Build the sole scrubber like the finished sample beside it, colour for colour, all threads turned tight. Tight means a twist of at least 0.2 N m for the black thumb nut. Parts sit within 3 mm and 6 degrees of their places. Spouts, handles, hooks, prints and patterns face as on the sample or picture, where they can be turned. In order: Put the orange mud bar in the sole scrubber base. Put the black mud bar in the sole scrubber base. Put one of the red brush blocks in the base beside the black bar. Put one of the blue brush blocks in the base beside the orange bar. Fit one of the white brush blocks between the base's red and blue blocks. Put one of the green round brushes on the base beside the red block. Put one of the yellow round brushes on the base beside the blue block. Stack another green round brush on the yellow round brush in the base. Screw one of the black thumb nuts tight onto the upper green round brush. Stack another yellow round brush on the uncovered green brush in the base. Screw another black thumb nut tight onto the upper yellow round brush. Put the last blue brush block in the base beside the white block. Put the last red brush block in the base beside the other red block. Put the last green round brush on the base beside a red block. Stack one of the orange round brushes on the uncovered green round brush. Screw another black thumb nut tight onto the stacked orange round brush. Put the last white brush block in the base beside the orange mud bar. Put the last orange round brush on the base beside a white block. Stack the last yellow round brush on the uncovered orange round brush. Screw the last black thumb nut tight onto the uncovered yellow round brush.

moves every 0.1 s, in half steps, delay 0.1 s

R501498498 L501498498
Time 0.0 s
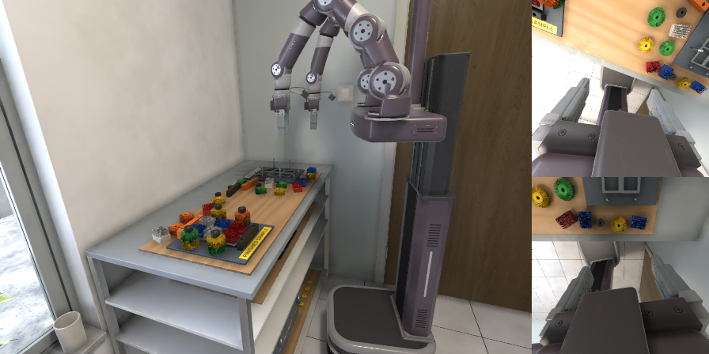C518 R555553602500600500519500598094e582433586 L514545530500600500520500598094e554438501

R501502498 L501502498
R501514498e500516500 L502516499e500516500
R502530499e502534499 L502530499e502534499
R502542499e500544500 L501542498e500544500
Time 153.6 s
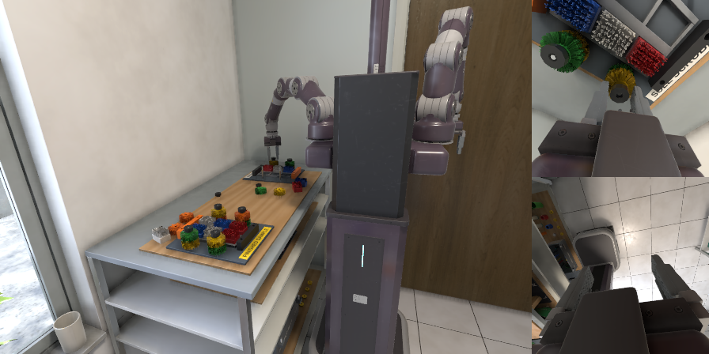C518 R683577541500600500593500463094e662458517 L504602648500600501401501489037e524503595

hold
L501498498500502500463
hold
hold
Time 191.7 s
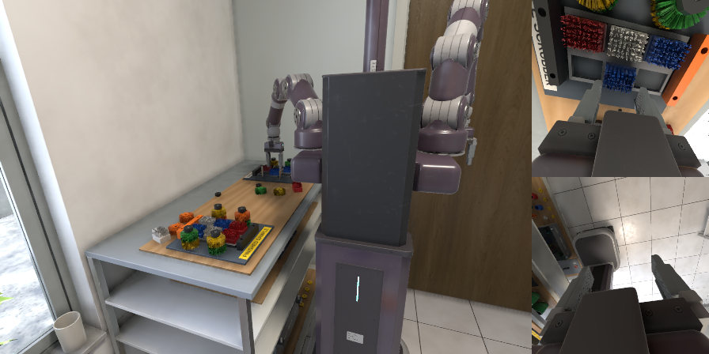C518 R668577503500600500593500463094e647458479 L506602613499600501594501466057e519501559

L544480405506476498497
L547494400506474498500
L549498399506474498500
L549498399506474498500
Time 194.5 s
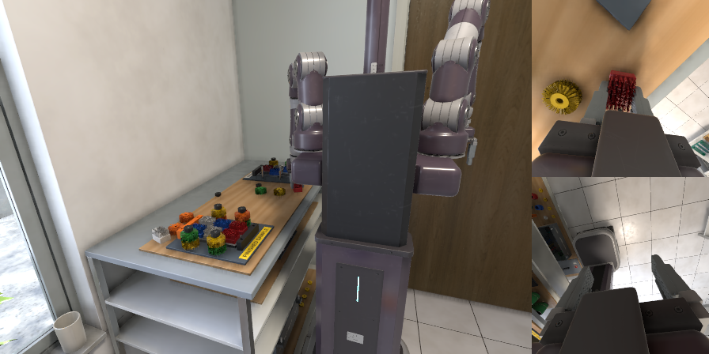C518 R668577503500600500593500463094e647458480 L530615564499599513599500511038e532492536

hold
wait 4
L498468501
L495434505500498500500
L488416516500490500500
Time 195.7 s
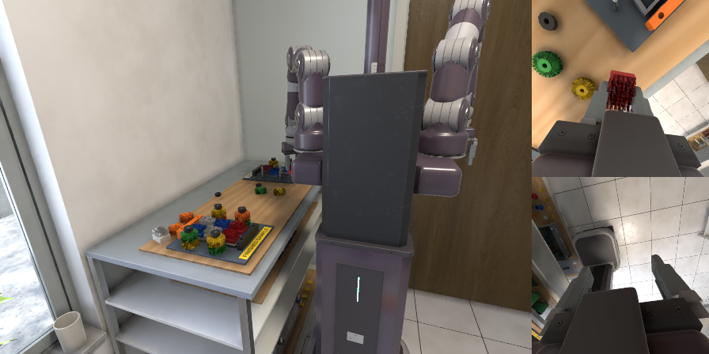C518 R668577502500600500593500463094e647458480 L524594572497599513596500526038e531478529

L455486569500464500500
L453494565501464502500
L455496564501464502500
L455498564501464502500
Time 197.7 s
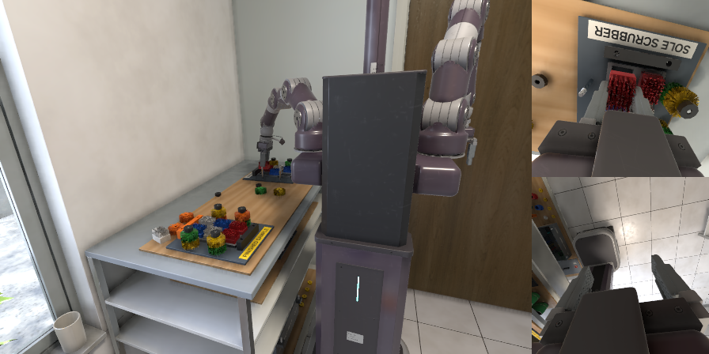C518 R668577503500600500593500463094e647458480 L491603622488599505537499593038e515513560

L501534498499498502500
L499528498
L500514500
L501510498
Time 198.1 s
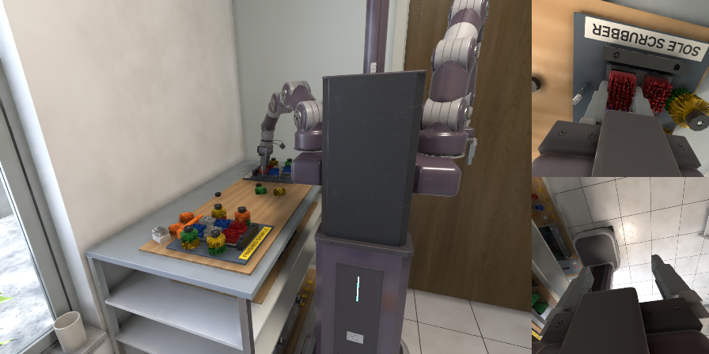C518 R668577503500600500593500463094e647458480 L491609622486599504536501593038e515518561

L501510498
L501512498
L501516498
L501524496
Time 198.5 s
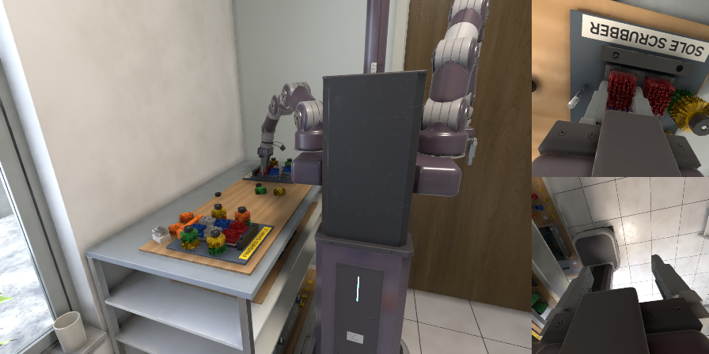C518 R668577503500600500593500463094e647458480 L491611622486599505536500593038e515520561

L499530496
L499528496
L499526496498500501500
L499514496
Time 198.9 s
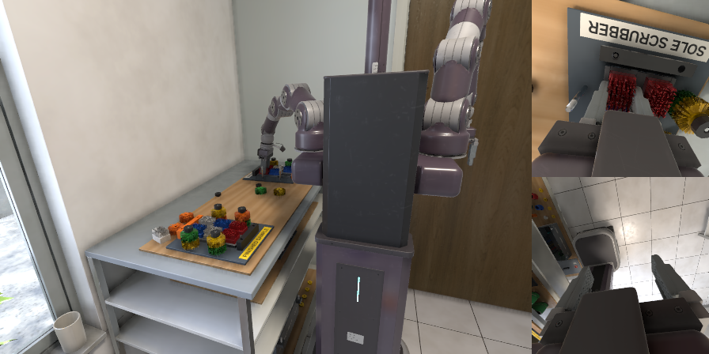C518 R668577502500600501593500463094e647458480 L491612622487599506536499593038e515522562

L499504496
L499502496
hold
hold
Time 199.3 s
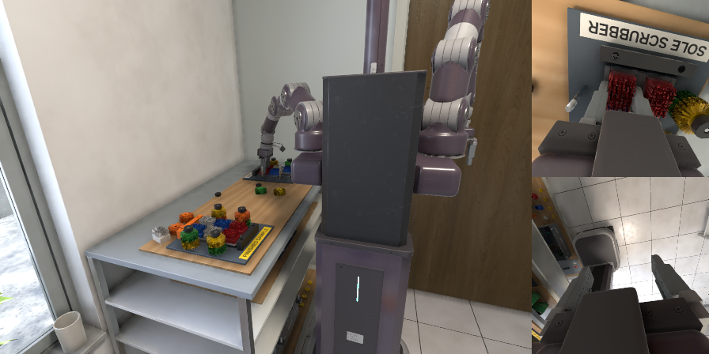C518 R668577503500600500593500463094e647458480 L491612622487599505536500593038e515521561

L499502496499500502510
L499502496501500502505
hold
L501496498
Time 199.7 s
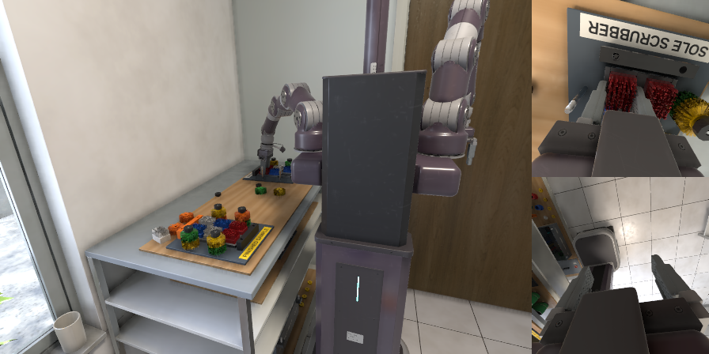C518 R668577503500600500593500463094e647458480 L491613622487599505536500593043e515521561

hold
hold
hold
L499464498
Re500500500 L501430496500502500500e499438498
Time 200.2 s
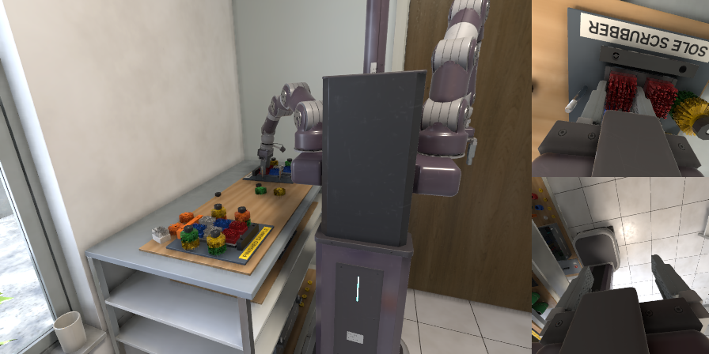C518 R668577503500600500593500463094e647458480 L491612622487599505536500593043e515519561

Re499500498 L502408483498506499500e500412492
L499404465496512499500
L496424439495522497500
L494454417495532495527
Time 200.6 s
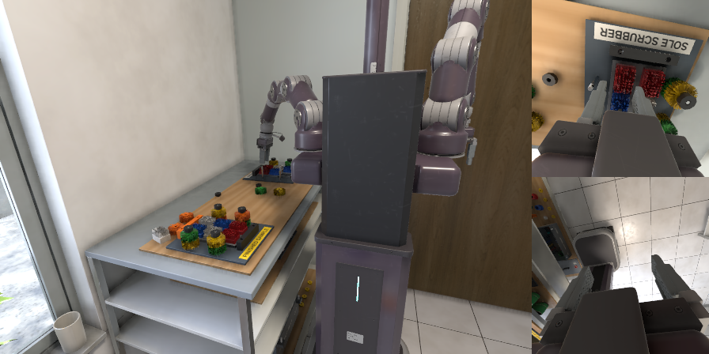C518 R668577503500600500593500463094e647458479 L491595619487599505541501591043e515503558

L495478406493536496500
L494492404492538494500
L495498406492538494500
L494500404493538496500
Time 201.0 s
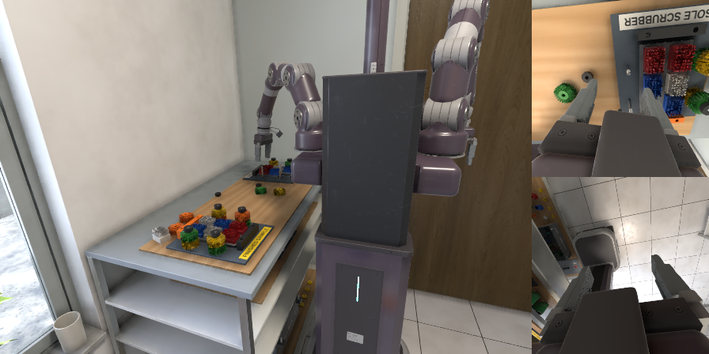C518 R668577503500600500593500463094e647458479 L490589600491600504563502577070e514488547

L494498404495538495500
L494498404494538493500
L494502404494536493500
L495512406495536495500
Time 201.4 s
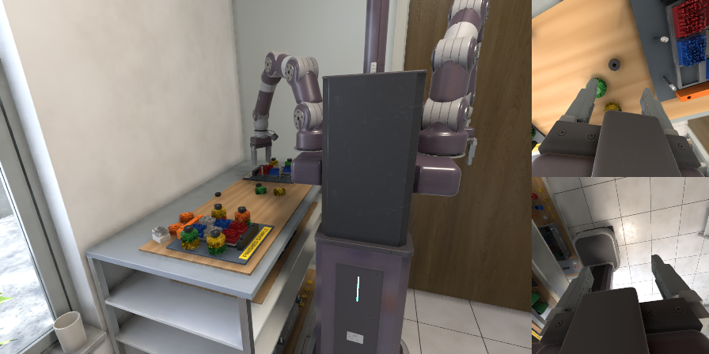C518 R668577503500600500593500463094e647458480 L488589580496600502583502556070e511480537

L496540418497532497500
L497568437497526497500
L498574461497516497500
L500560484
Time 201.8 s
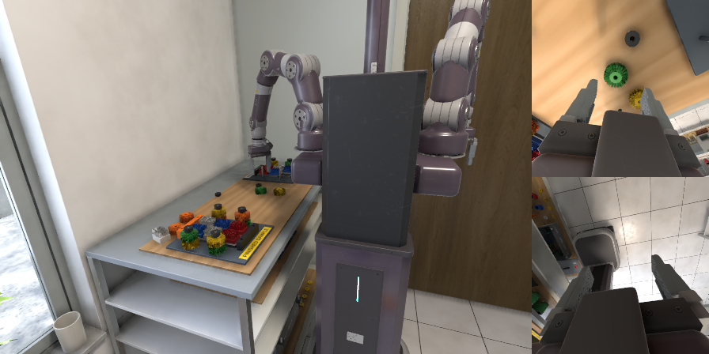C518 R668577502500600500593500463094e647458479 L487598562499600501594500534070e507481532

L500532494
hold
L501498496
hold
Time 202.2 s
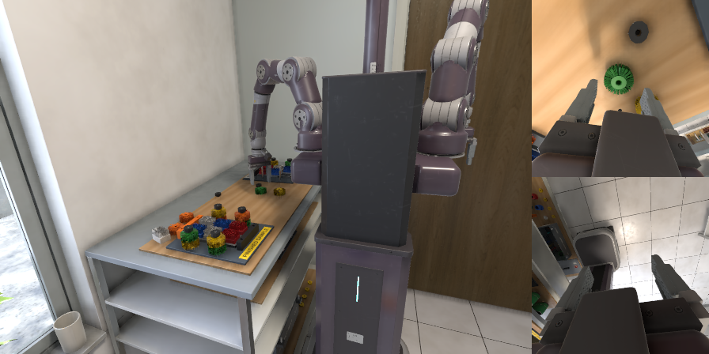C518 R668577503500600500593500463094e647458479 L487607560500600500595500532070e504487535

L499500498
L498516499
L497534497
L497542497
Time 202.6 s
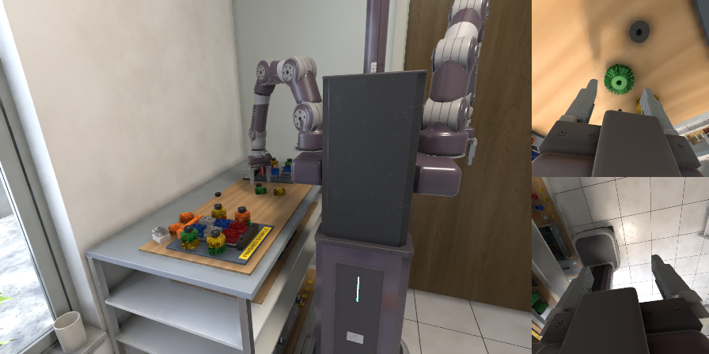C518 R668577503500600500593500463094e647458479 L487608560500600500595500532070e503489535

L499540498
L501528498
L501512498
hold
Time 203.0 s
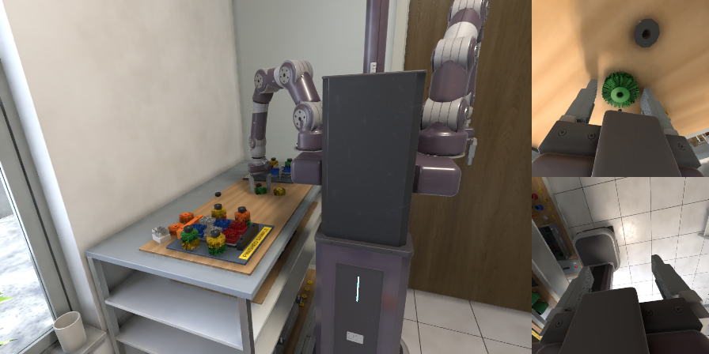C518 R668577503500600500593500463094e647458479 L486617560500600500595500532070e501496538

hold
L500498500500502500495
hold
L499498498501500502495
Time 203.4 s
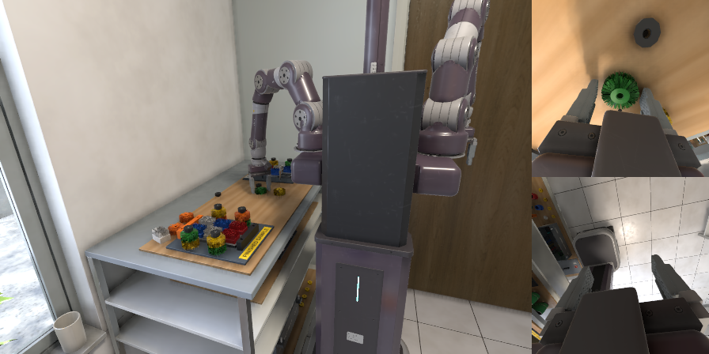C518 R668577503500600500593500463094e647458479 L486618560500600500595500532065e501496538

hold
L501498498500500500495
hold
L501498498500500500495
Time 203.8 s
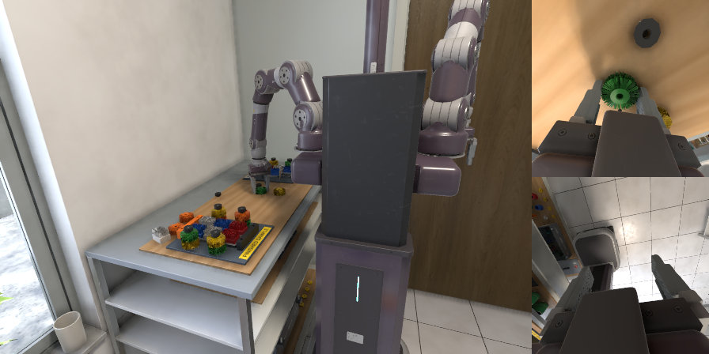C518 R668577503500600500593500463094e647458480 L486618560500600500595501531055e501496538

hold
hold
hold
L501466502500500500495
L500432506500502500500
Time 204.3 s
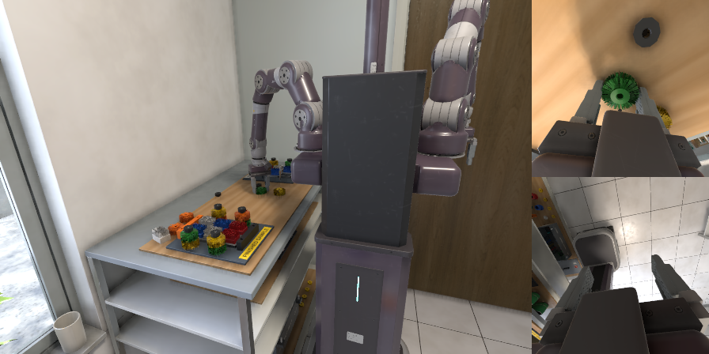C518 R668577503500600500593500463094e647458479 L486618560500600500595501531054e501496538

L501412520500508500504
L503410541500514500500
L504424567499522498500
L504448590499528498500
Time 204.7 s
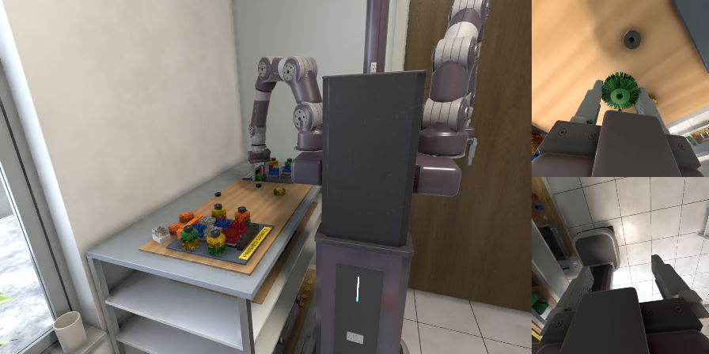C518 R668577502500600500593500463094e647458480 L487600565499600500597501526053e506484535

L503472603500532500500
L503488607502534499500
L505498609502534499500
L506504604502534501500
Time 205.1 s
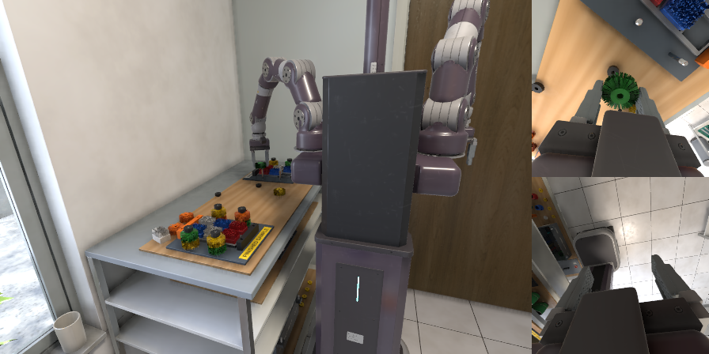C518 R668577503500600500593500463094e647458479 L488593587500600499600500503053e509486543

L502510584502528501500
L502512560502520501500
L502508531
hold
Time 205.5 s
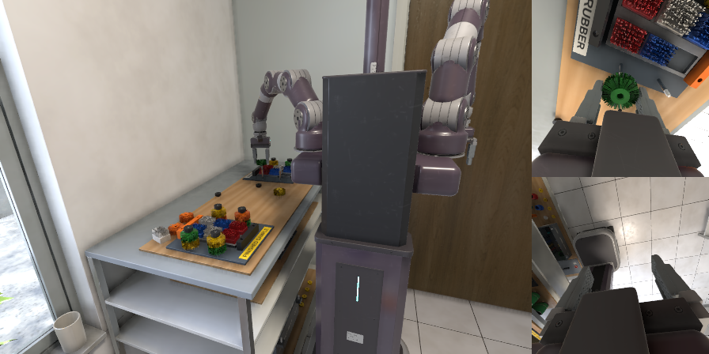C518 R668577503500600500593500463094e647458479 L489595606499600499598501481053e510498554

L501498498502500499500
hold
hold
L499504498
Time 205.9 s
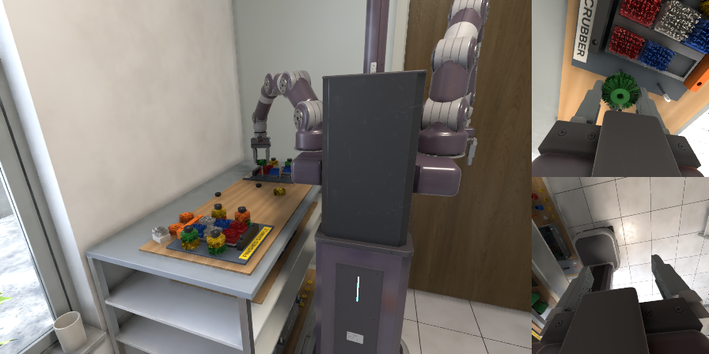C518 R668577503500600500593500463094e647458479 L489595607499600500598501480053e510499554

L499508496
L499508496
L501508498
L501508498
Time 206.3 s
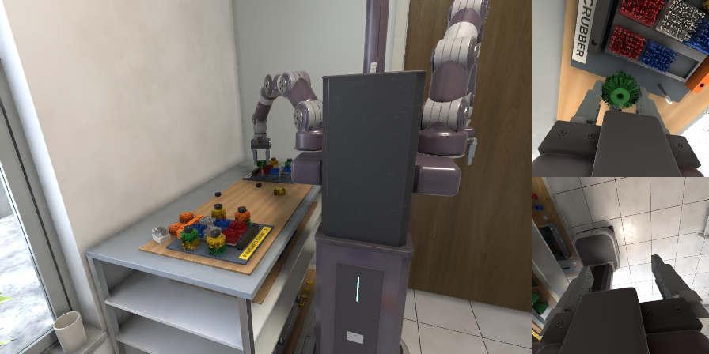C518 R668577503500600500593500463094e647458479 L488597607499600500598501480053e510500554

L501514498
L501532498
L501550498
L499560498
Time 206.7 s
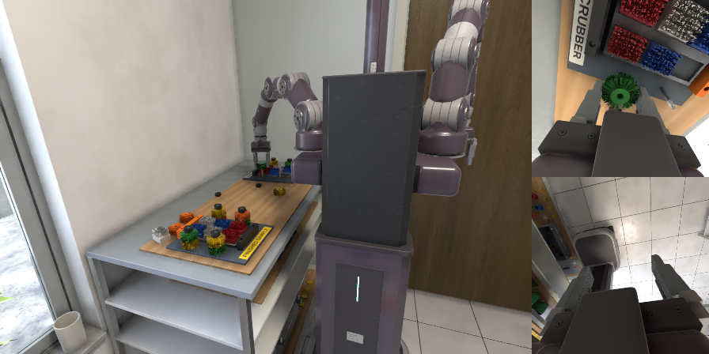C518 R668577503500600500593500463094e647458479 L489602607499600500598501481053e509503555

L499556498
L501538498
L501518498
hold
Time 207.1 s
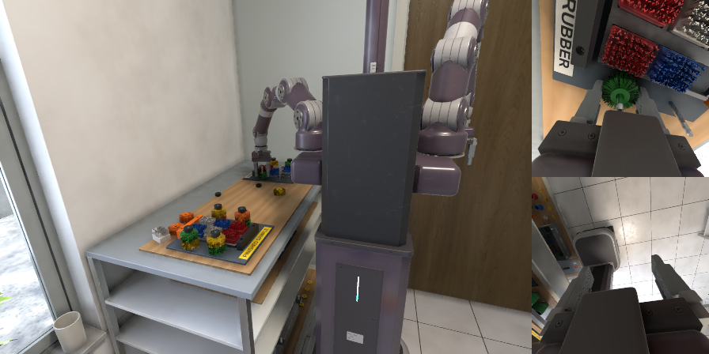C518 R668577503500600500593500463094e647458479 L488614607499600500598501481053e508512558

hold
hold
L501500498500500500510
L501500498500500500506
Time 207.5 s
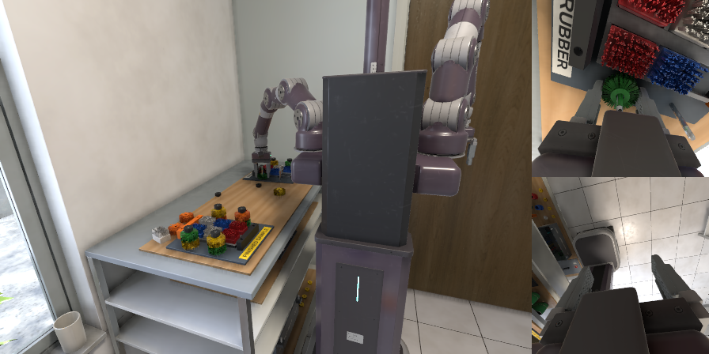C518 R668577503500600500593500463094e647458479 L489615607499600500598501481053e508513558

hold
hold
hold
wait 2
L499466496
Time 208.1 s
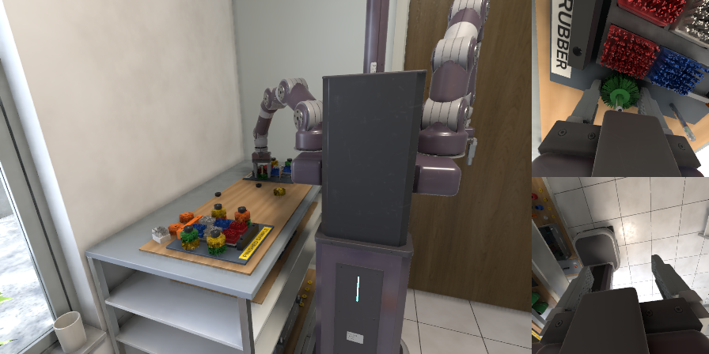C518 R668577503500600500593500463094e647458479 L489615607499600500598501481059e508513558

L494436487500496500500
L478436458500482500500
L464454431500470500500
L457472419500464500500
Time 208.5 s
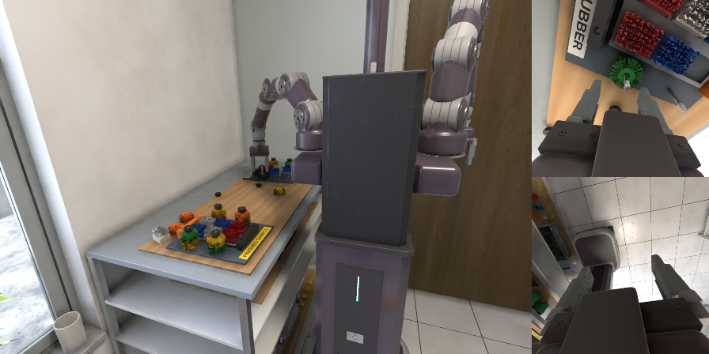C518 R668577503500600500593500463094e647458479 L485604601499600501599501490059e507503554

L454484415500462500504
L454492415499462498500
L456496415498462499500
L456498415498462501500
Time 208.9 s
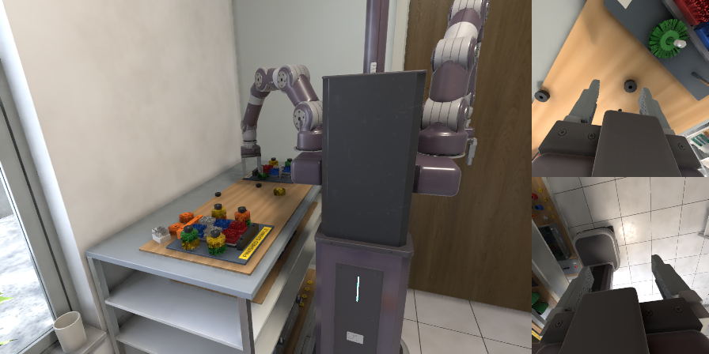C518 R668577503500600500593500463094e647458479 L475601583500600501598500518063e501494544

L456498415500462500500
L456498415500464500500
L454498417498464501500
L454498415498462501500
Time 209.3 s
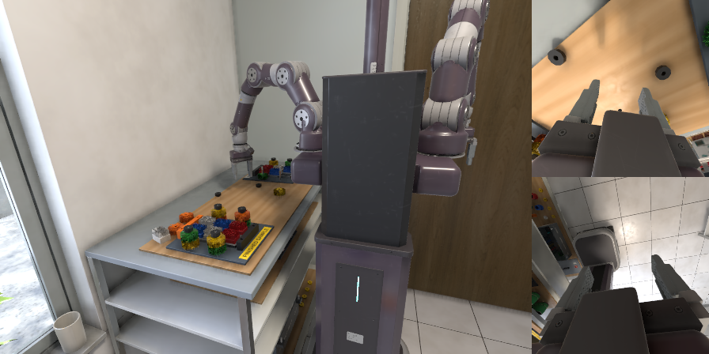C518 R668577503500600500593500463094e647458480 L465601565500600501589500545063e495490534

L454498415498462501500
L454498417498462501500
L456498417498462501500
L456498415498462501500
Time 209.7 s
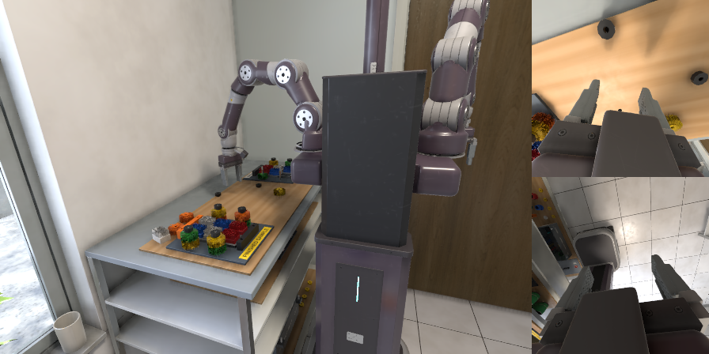C518 R668577503500600500593500463094e647458479 L453601544500600500570500571063e486488522

L454498415500462500500
L452498418500462500500
L454498417498464501500
L454500415498462501500
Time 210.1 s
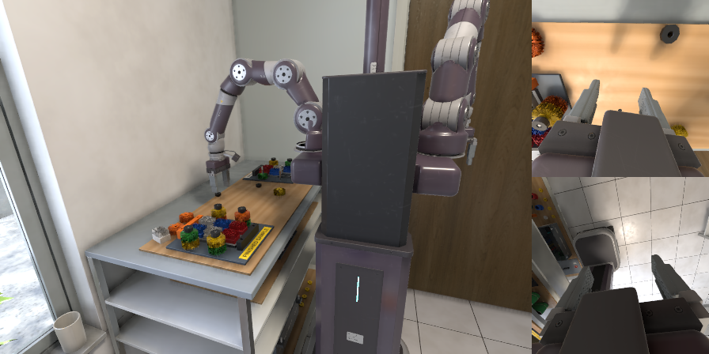C518 R668577503500600500593500463094e647458479 L443601526500600501547499588063e480488510

L454500417499462502500
L454498417499462502500
L454498417498462501500
L454500415498462501500
